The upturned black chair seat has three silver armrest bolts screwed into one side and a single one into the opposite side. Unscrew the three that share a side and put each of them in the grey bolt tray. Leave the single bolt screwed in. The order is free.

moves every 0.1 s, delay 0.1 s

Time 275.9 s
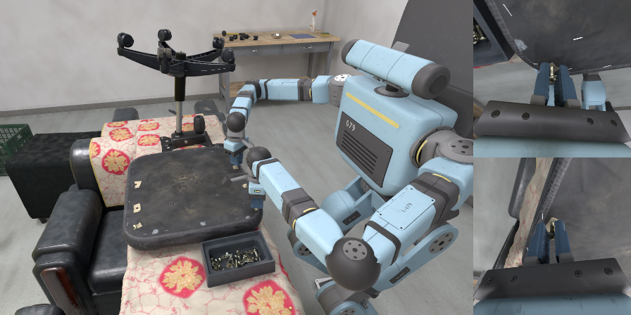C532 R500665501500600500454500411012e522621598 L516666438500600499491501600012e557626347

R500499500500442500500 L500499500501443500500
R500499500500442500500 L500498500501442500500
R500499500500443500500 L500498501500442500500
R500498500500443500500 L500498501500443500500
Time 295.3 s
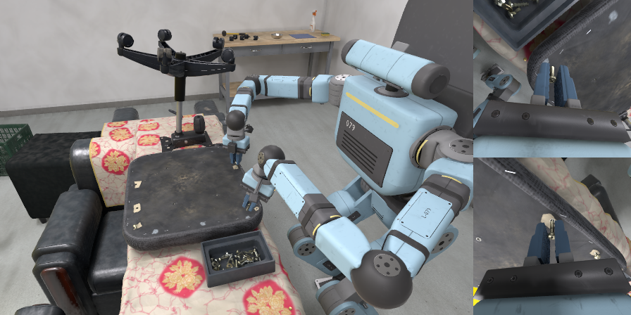C532 R500663501500600500592500460012e521616598 L506655421458591497428469562012e568619332

L478504460475538523500e531487470
L478512459473536521500
L479523461474532513500
L481532464476526506500
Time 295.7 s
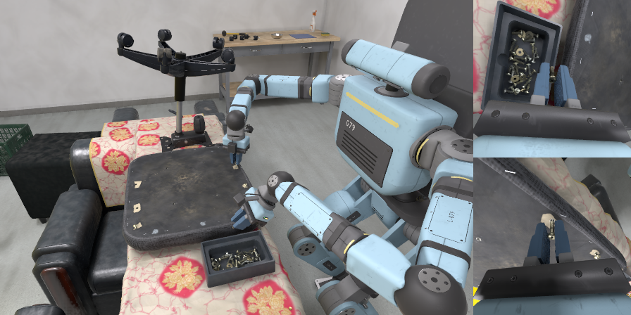C532 R500663501500600500592500460012e521616598 L496661404431573497482487598012e580615321

L485537473486515502500e509505495
L490536484496504500500e503509499
L494529492
L498521497
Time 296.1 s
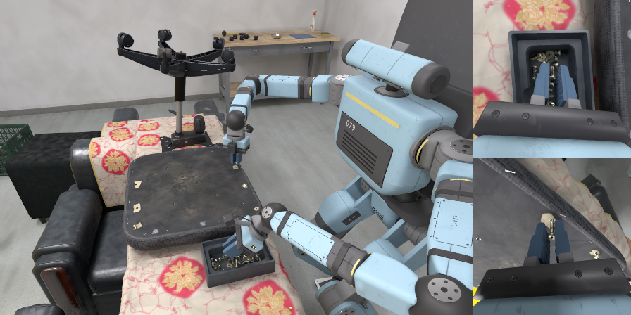C532 R500663501500600500592500460012e521616598 L491676395429571497495500600012e583619320

L499510500
L500503500
hold
L500500500
R500499500 L500500500500500500512
R501493497500504500500
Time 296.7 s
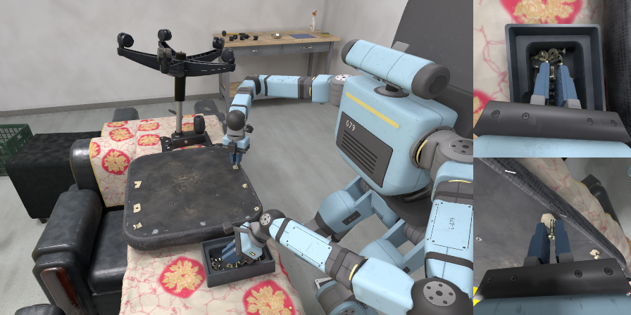C532 R500663501500600500592500460012e521616598 L491678395429571497495500600012e583621320

R501486493500509501500 L500498500
R501483486498521502500 L501492500
R501483479495534503500 L503483498
R502486471492542505500 L507474494
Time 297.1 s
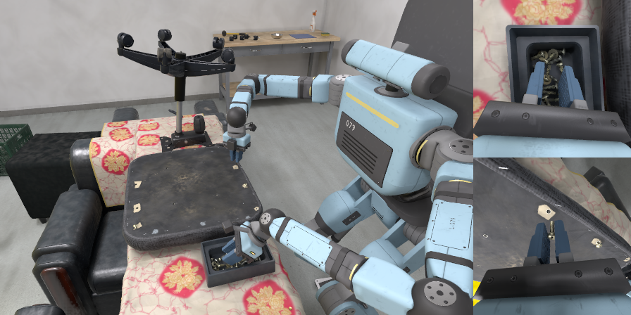C532 R500657496498600498579500439012e519615595 L491676395429571497495500600024e584619319

R502487465489546506500 L511468489e514480489
R502489461486548505500 L515464482500499500500
R502492459484549504500 L520463475500497500505
R503494458482548502500 L524466469500494499500
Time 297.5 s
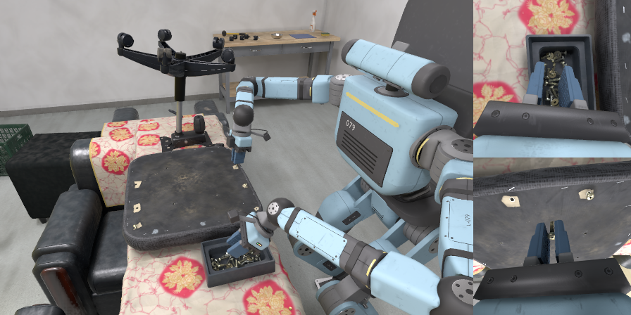C532 R500652480484598486520489403012e514617584 L497661388429571496494500600024e593611312

R503495456480547501500 L526469465499490499518e534483484
R502496455478546500500 L526473462499488500500
R502498455476545498500 L527476460499487500513
R503500453474544496500 L529479459499487501500
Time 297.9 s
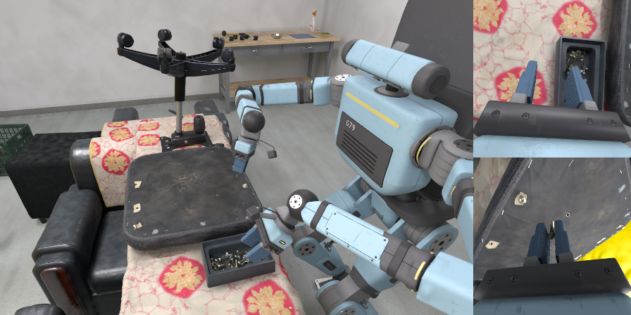C532 R501650460468591474452461422012e511625569 L508647372431571484479501598052e610605305

R503502453473543494500 L529481458499487502515
R503504452471542493500 L529483457499487502500e544494492
R503506451470541491500 L529484457499487502513
R503509450469540489500 L529485458499487502500
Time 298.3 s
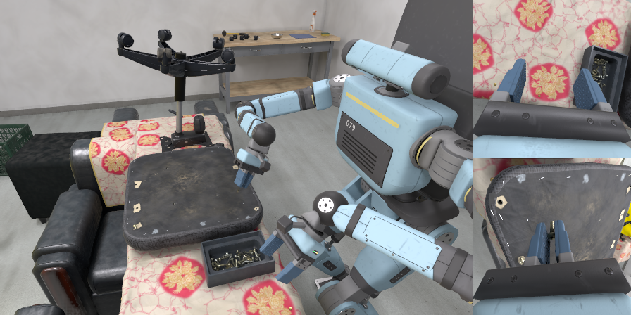C532 R502651439455581462416448489012e512641550 L521639353434569470460501592080e630604301

R503511449469538488500 L529488459499488503508
R504516449470537485500e521536452 L526491465499491503500
R504521449472535483500e512512457 L521493471499493502503
R503528451478527485500e501489464 L515494478499495501500
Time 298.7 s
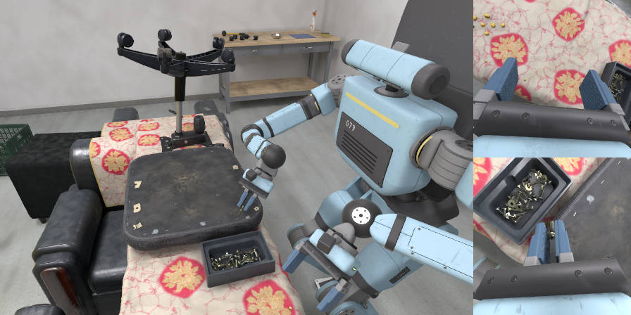C532 R504656416447572455421478558012e519654529 L533634336436565459446500584094e648604301

R502533456486518489500e500486468 L510497486499496501500
R501535468493509494500e500488476 L505499493
R500535479e502494485
R498529489e504502492
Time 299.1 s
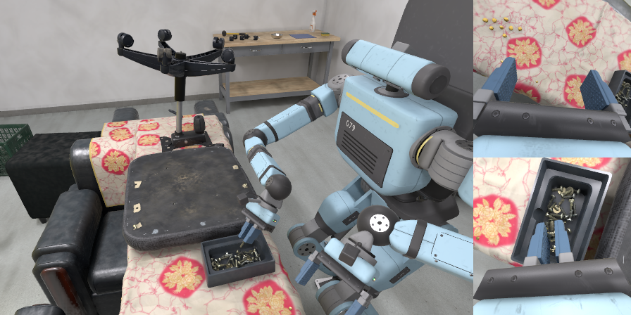C532 R504671399445571455436500577012e519649518 L537633331438564455442500581094e653604301

R499521496
R499512500
hold
hold
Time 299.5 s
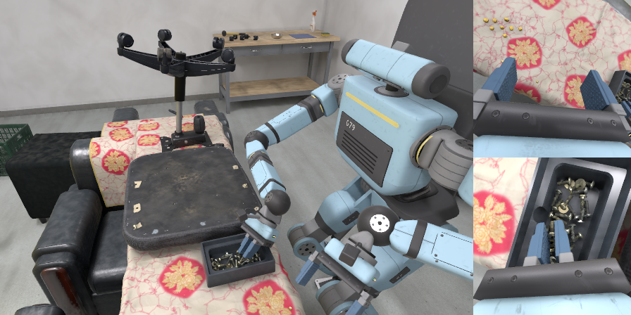C532 R504678397446571455436500577012e520651517 L537633331438564455442500581094e652604301

hold
R500500500500501500512
hold
hold
hold
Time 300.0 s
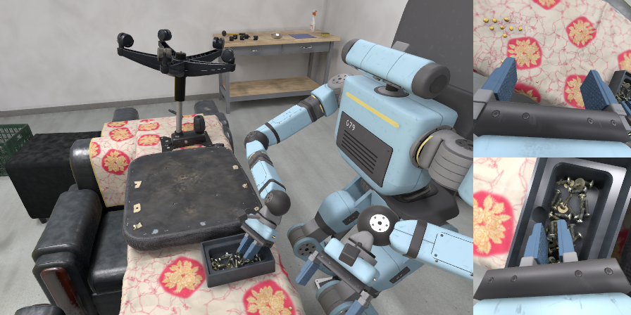C532 R504678397445571455437500577024e521651517 L537633331438564455442500581094e652604301

R500495501
R501486502
R501476508
R502467515
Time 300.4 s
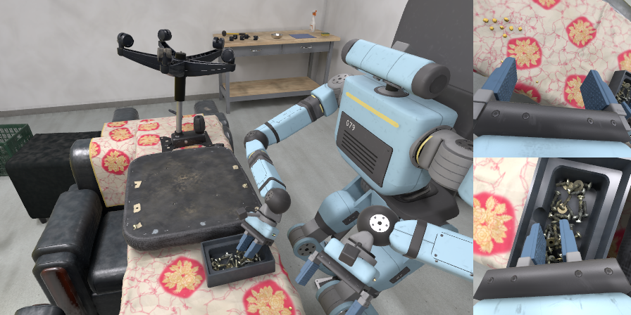C532 R504674397445571455436500577024e519649518 L537633331438564455442500581094e652604301

R501464526499501499500
R501466537497504497500
R501472547495511490500
R501479553493520481500
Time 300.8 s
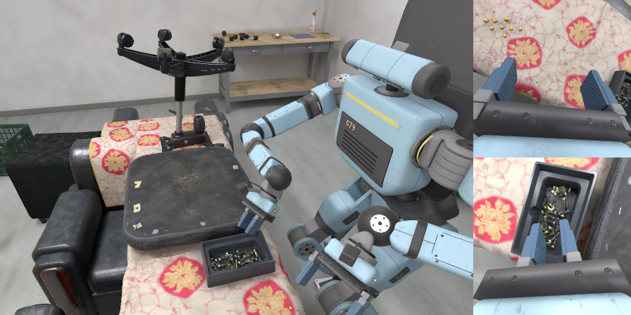C532 R505659411446571455441505580024e515646531 L537633331438564455442500581094e652604301

R500486556494527474503e502514532
R501493558496532470500
R501498558497536470503e502507530
R501502558500539470500e492483539
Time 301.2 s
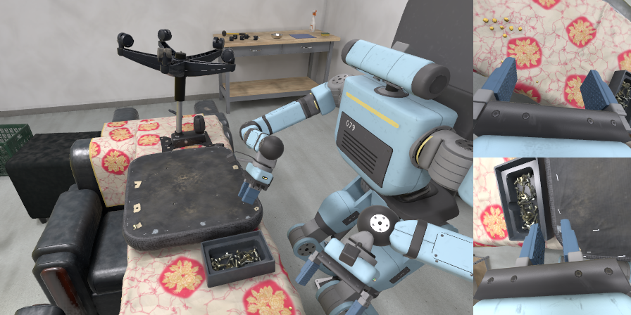C532 R506653436461587468487529595029e517652545 L537633331438564455442500581094e652605301

R501505556503542471500e486463543
R502509553506544474500e487457543
R502512545508541478503e491459536
R501513534508537482500e496473524
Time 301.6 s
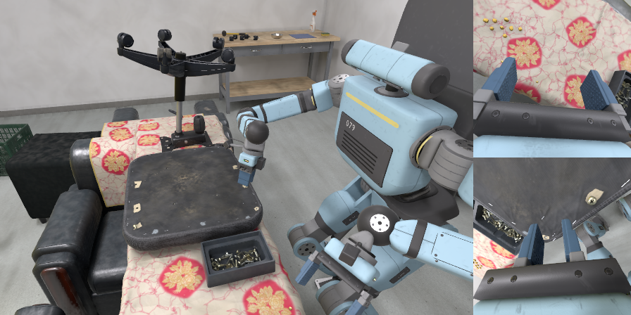C532 R507656460486598489556517581032e512635563 L537633331438564455442500581094e652605301

R501513522507530487500e500492513
R501513512504522493500
R500509506502514497500
R500504502
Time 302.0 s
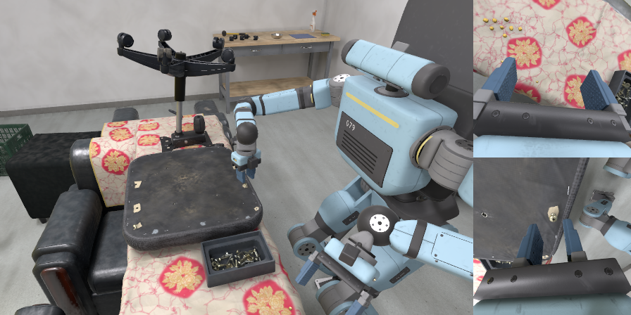C532 R508661469500600500585500553032e512634567 L537633331438564455442500581094e652605301

hold
hold
hold
R500506500500509500496
